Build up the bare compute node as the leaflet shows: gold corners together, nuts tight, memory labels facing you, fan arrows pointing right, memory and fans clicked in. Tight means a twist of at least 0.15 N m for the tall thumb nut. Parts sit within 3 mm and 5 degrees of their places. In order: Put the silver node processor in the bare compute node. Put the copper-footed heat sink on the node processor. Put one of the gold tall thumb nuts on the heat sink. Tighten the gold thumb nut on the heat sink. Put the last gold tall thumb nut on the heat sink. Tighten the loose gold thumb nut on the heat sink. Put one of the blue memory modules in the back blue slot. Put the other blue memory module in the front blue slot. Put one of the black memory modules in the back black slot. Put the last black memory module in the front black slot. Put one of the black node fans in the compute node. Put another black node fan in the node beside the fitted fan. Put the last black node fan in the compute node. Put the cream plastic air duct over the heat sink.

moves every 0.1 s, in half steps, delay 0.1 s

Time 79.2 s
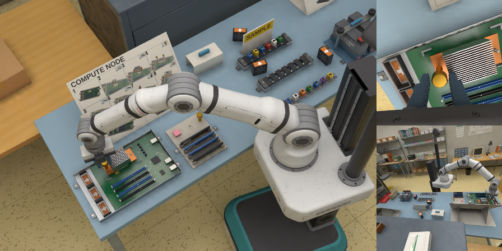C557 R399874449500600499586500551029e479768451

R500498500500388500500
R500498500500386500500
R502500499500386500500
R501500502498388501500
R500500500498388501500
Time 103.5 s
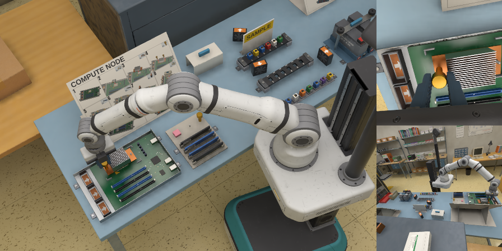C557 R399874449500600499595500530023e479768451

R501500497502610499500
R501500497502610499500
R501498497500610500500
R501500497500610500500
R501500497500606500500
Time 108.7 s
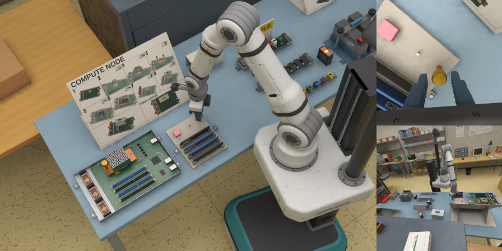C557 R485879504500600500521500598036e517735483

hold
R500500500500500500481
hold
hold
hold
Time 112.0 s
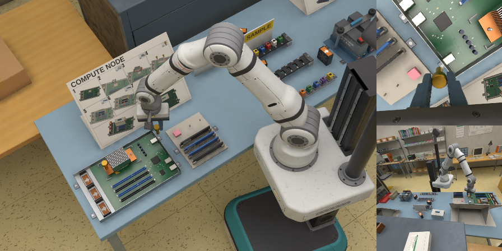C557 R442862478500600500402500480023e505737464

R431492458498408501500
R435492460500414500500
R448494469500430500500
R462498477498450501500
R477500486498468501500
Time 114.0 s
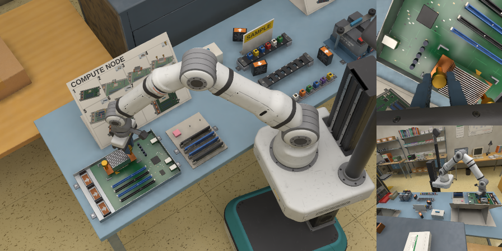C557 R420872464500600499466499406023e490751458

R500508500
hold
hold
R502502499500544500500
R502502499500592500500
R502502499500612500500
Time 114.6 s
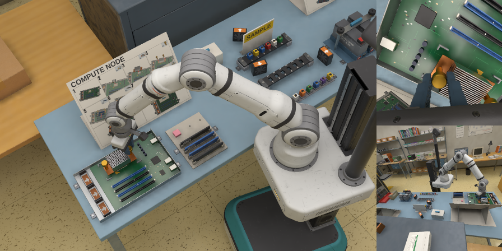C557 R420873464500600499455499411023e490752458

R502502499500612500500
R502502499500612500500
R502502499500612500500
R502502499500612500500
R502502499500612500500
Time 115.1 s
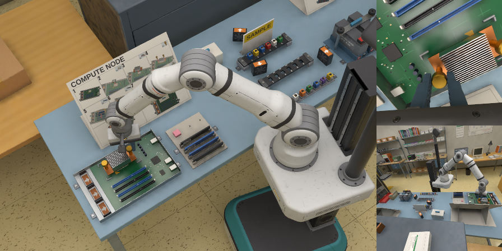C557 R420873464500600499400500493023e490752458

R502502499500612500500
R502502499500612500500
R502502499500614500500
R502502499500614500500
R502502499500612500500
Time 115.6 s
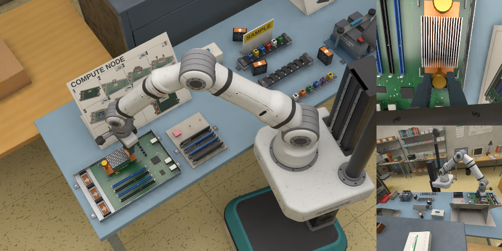C557 R420873464500600499444500583023e490752458

R503502498500612500500
R503502498500612500500
R503502498500612500500
R503502498500612500500
R503502498499612498500
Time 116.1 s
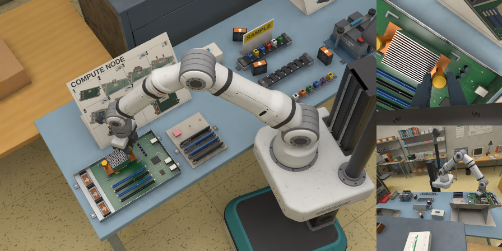C557 R420873464499600500551501586023e490752458

R503502498499612498500
R503502498500612500500
R503502498500614500500
R503502498500614500500
R502502496500612500500
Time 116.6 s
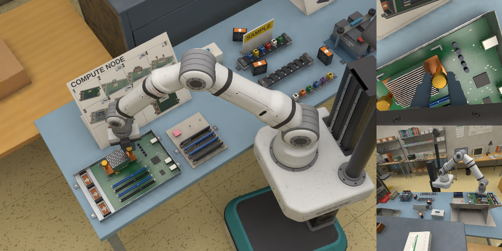C557 R420873464500600500600500499023e490752458

R502502496500612500500
R501502497498612501500
R501502497498612501500
R501502497500612500500
R501502497500604500500
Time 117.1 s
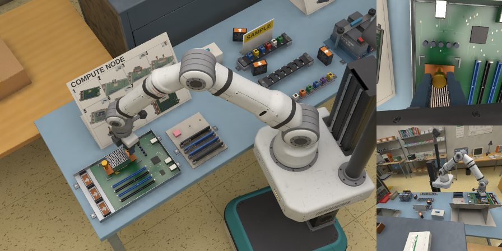C557 R420873464500600499550500413023e490752458

R502502499500566500500
R502502499500526500500
hold
hold
R502502499500498500510
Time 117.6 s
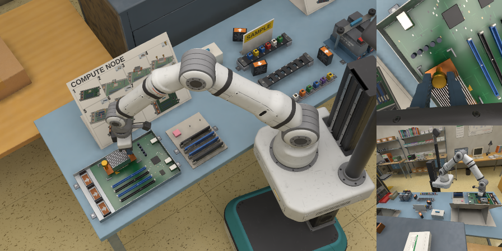C557 R420873464500600499512499401023e490752458

R502502499500498500506
R499502498500500500500
R500500500
R500498500500492500500
R500498500500454500500
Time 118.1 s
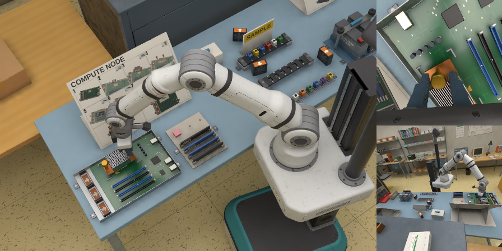C557 R420874464500600499512499401029e489752458

R500500500500412500500
R500500500500392500500
R500500500500388500500
R500500500500386500500
R500500500500386500500
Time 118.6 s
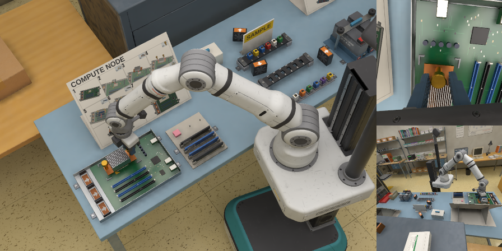C557 R420874464500600500583500444029e489752458

R501500502500388500500
R501498502499388498500
R500498500499388498500
R500500500500388500500
R502500499500388500500
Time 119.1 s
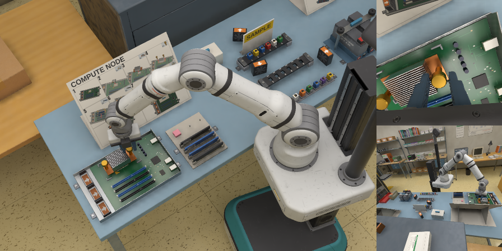C557 R420874464500600499590500543029e489752458

R502500499500388500500
R500500500500388500500
R500500500500388500500
R500500500500388500500
R500500500500388500500
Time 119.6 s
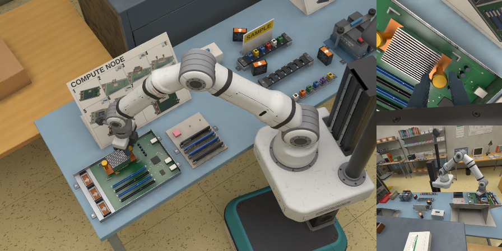C557 R420874464500600499508501600029e489752458

R500500500500386500500
R500498500500386500500
R500498500500388500500
R501500502500388500500
R501500502500388500500
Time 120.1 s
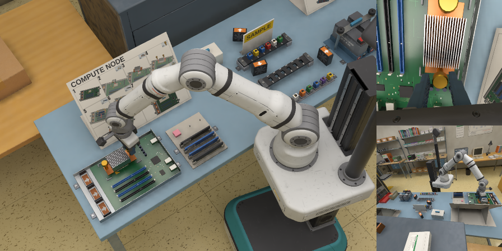C557 R420874464500600499424500565029e490752458

R500500500500388500500
R500498500500388500500
R500500500500388500500
R500500500500388500500
R502500499500388500500
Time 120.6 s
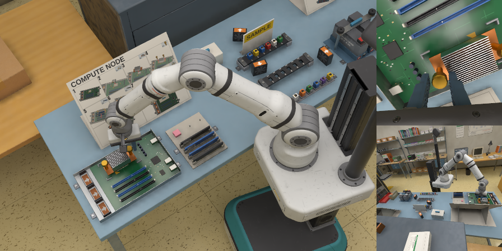C557 R420874464500600499405500468029e489752458

R502500499500388500500
R500498500500394500500
R500500500500434500500
R500500500500476500500
hold
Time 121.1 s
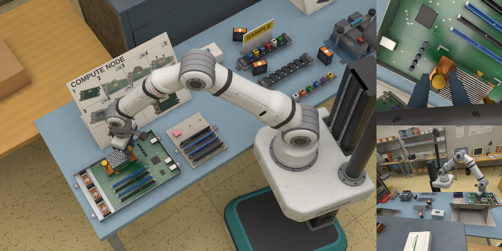C557 R420874464500600500468500405029e489752458

hold
R500500500498500501488
hold
hold
hold
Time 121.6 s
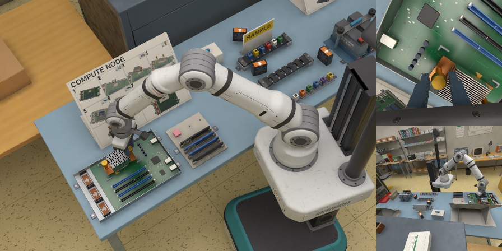C557 R420874464500600499469499405025e489752458

hold
hold
R500498500500508500493
R500498500500546500504
R500498500500588500500
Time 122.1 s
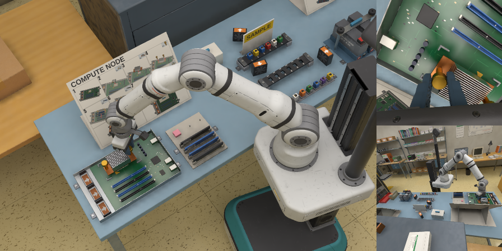C557 R420874464500600499463499407023e489752458

R500498500502608499500
R500498500502612499500
R500498500500612500500
R500498500500612500500
R501498502500614500500
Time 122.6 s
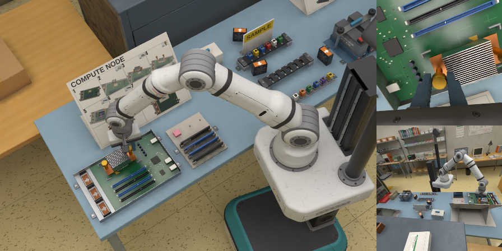C557 R420874464499600499402499481023e489752458

R503498501500614500500
R503498501500612500500
R503498501500612500500
R503498501500612500500
R503498501500612500500
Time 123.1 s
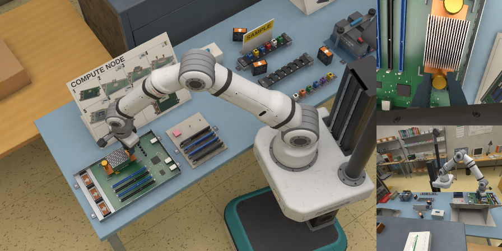C557 R420874464499600499442500582023e489752458

R504498500500612500500
R504498500500614500500
R504498500499614498500
R503498498499612498500
R503498498499612498500
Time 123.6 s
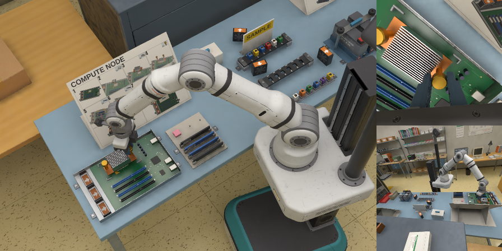C557 R420874464499600500532501595023e489752458

R503498498500612500500
R503498498500612500500
R503498498500612500500
R502498496500614500500
R502498496498614501500
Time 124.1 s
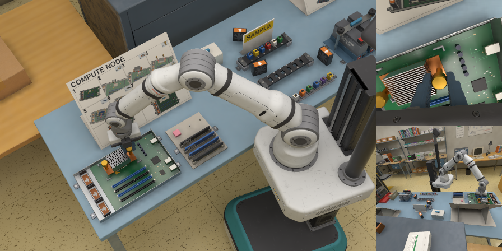C557 R420874464500600500600500510023e489753458

R502498496498612501500
R502498496500612500500
R502498496500612500500
R501498497500612500500
R501498497500612500500
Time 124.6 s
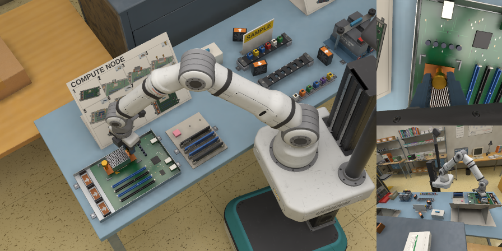C557 R420874464500600499567500426023e489753458

R501498497500606500500
R501498497500566500500
R501498497500524500500
hold
hold
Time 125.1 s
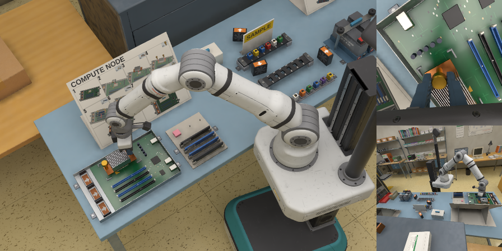C557 R420874464500600499512499401023e489753458

R499498498500500500510
R499498498500500500506
hold
hold
R502500499500490500500
R503500501500452500500
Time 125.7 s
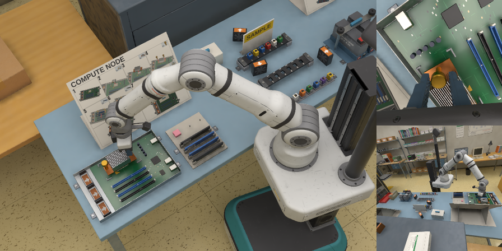C557 R420874464500600499514499401029e489753458

R500500500500412500500
R500500500500392500500
R500500500500388500500
R500500500500388500500
R500500500500388500500
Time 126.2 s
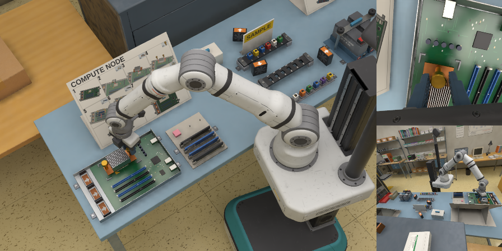C557 R420874464500600500583500444029e489752458

R500500500500388500500
R501498502500388500500
R501498502499388498500
R500500500499388498500
R500500500500388500500
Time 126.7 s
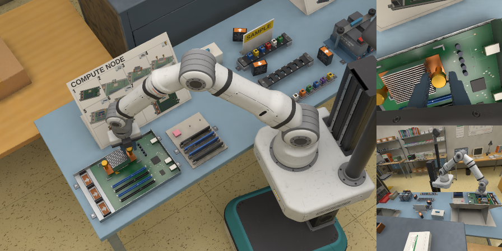C557 R420874464500600499585500552029e489753458

R502500499500388500500
R502498499500386500500
R500500500500386500500
R500500500500388500500
R500500500500388500500
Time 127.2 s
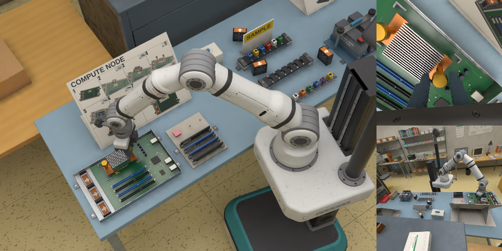C557 R420874464500600499498501600029e489752458

R500500500500388500500
R500500500500388500500
R500500500500388500500
R501498502500388500500
R501498502500388500500
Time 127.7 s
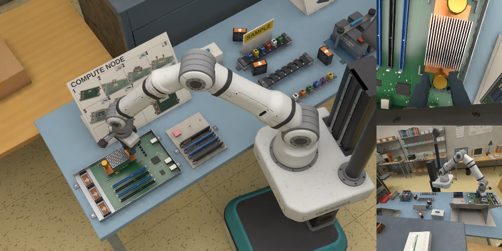C557 R420874464500600499413500549029e489752458

R500500500500388500500
R500500500500388500500
R500500500500388500500
R500498500500388500500
R500500500500388500500
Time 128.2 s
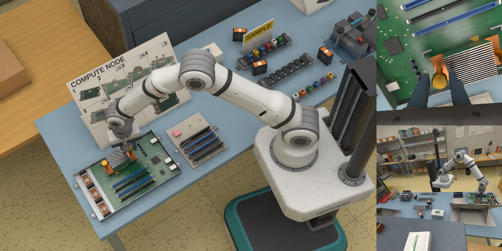C557 R420874464500600499414500449029e489753458

R500500500500386500500
R502500499500394500500
R502498499500434500500
R500498500500476500500
hold
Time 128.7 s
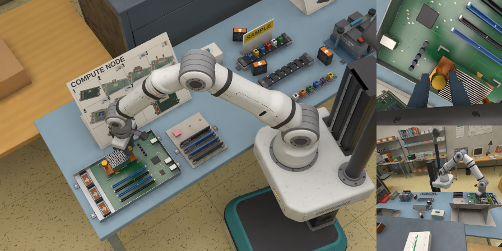C557 R420874464500600500468500405029e489752458

hold
R500500500498502501488
hold
R501500502500500500500
hold
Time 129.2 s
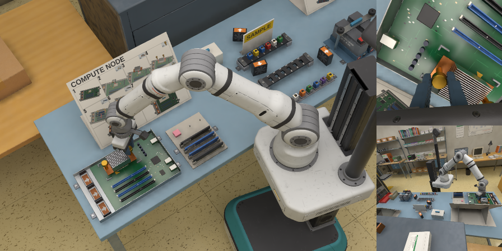C557 R420874464500600499468499405023e489752458

R502500499500508500500
R502500499500546500493
R502500499500588500504
R502500499500608500500
R502500499500612500500
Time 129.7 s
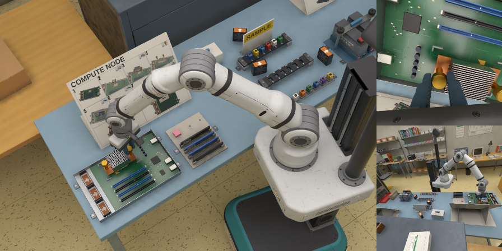C557 R420874464499600499424499435023e489752458

R502500499500612500500
R502500499500612500500
R502500499500614500500
R502500499500614500500
R503500501500614500500
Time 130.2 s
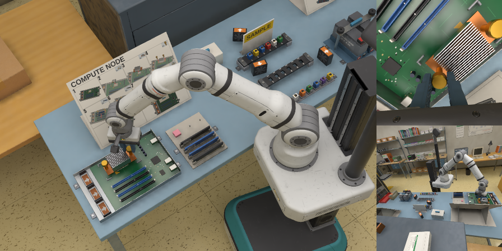C557 R420874464499600499405500533023e489752458

R503500501499612498500
R503500501499612498500
R503500501500614500500
R504500500500614500500
R504500500499612498500
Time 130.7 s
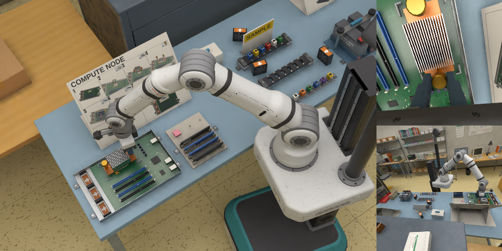C557 R420874464499600499481500598023e489752458

R503500498499612498500
R503500498499614498500
R503500498499614498500
R503500498500612500500
R503500498500612500500
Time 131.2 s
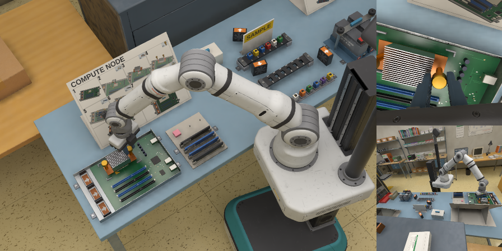C557 R420874464500600500575501567023e489753458

R503500498500614500500
R503500498498614501500
R502500496498612501500
R502500496500612500500
R502500496500614500500
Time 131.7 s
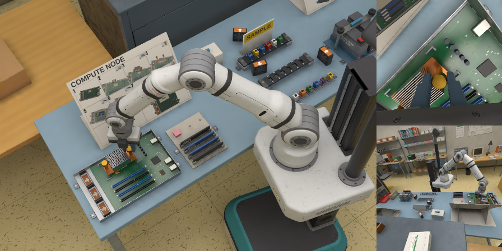C557 R420874464500600500595500469023e489753458

R501500497500614500500
R501500497498612501500
R501500497498612501500
R501500497500606500500
R501500497500566500500
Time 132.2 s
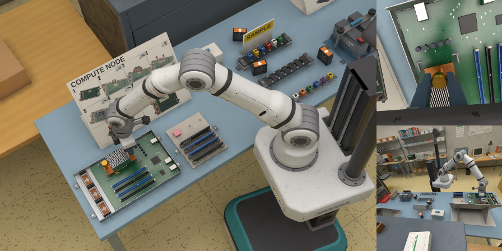C557 R420874464500600499523499403023e489753458

R501500497500524500500
hold
hold
R501500497500500500510
R501500497500500500506
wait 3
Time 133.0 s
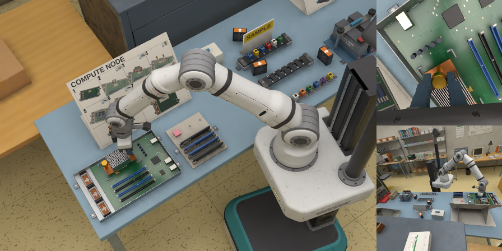C557 R420874464500600499512499401023e489753458

hold
R501500502500492500500
R501500502500454500500
R500498500500412500500
R500498500500390500500
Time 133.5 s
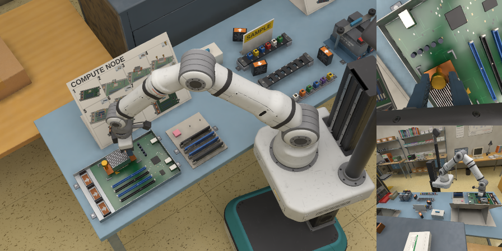C557 R421874464500600499526500403029e489753458

R500500500500388500500
R500500500500388500500
R500500500500388500500
R500500500500388500500
R500500500499388498500
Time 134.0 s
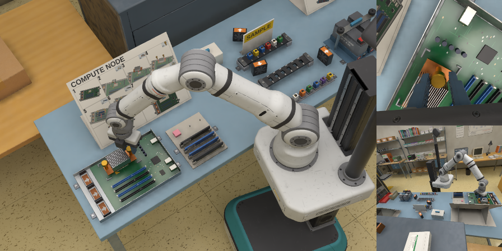C557 R420874464499600500596500472029e489752458

R500500500499388498500
R501500502500388500500
R501498502500386500500
R500498500500386500500
R500500500500388500500
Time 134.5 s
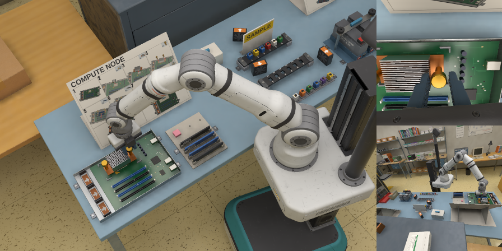C557 R421874464500600499573501569029e489753458

R500500500500388500500
R500498500500388500500
R500500500500388500500
R500500500500388500500
R500500500500388500500
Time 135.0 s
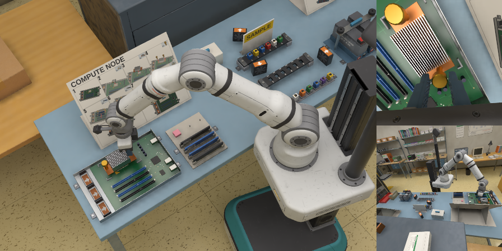C557 R420874464500600499477501597029e489752458

R500498500500388500500
R502500499500388500500
R502500499500388500500
R500500500500388500500
R500500500500386500500
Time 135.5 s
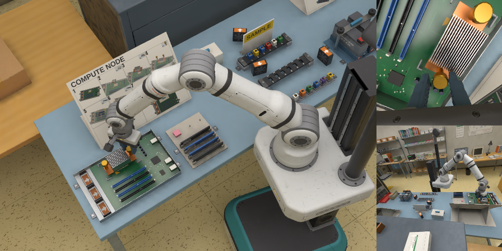C557 R421874464500600499402500520029e489753458

R500500500500386500500
R500498500500388500500
R500498500500388500500
R501500502500388500500
R501500502500396500500
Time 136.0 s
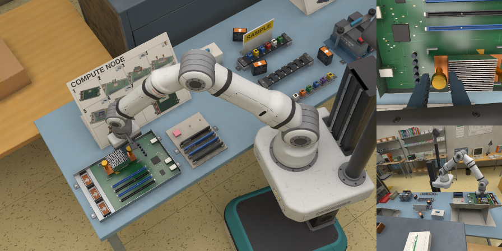C557 R420874464500600499426500432029e489753458

R500500500500434500500
hold
R500500500498496501500
hold
hold
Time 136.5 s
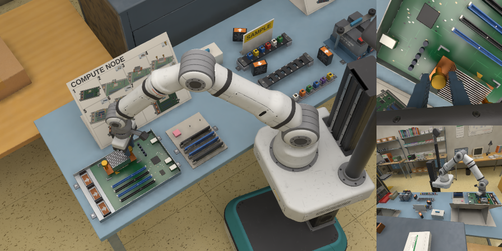C557 R420874464500600499469499405029e489753458

R500498500500500500488
hold
hold
hold
R502500499500508500500
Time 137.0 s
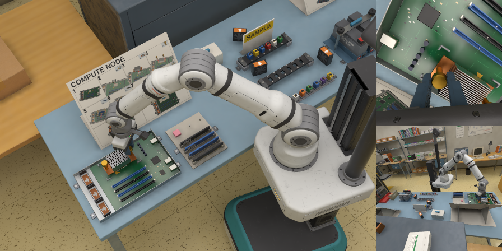C557 R420874464500600499469499405023e489753458

R502500499500548500493
R502500499500588500504
R502500499500608500500
R502500499502612499500
R502500499500612500500
